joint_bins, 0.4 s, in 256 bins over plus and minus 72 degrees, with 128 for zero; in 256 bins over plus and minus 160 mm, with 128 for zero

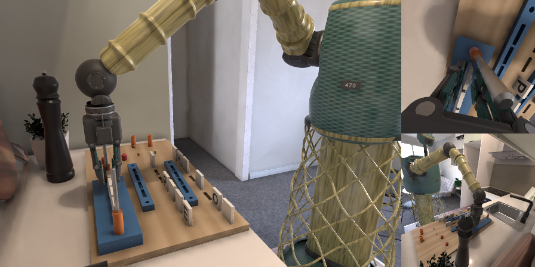R joints 118 -5 -26 75 33 -52 87, 890 -379 84, -1 1 -100, -88 47 1, 23. Torso joints 730. Base. Camera 1230 186 381, -74 -60 -30, -63 78 0

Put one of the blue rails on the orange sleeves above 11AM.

134 127 127 129 126 122 129 96 128 128 128 128
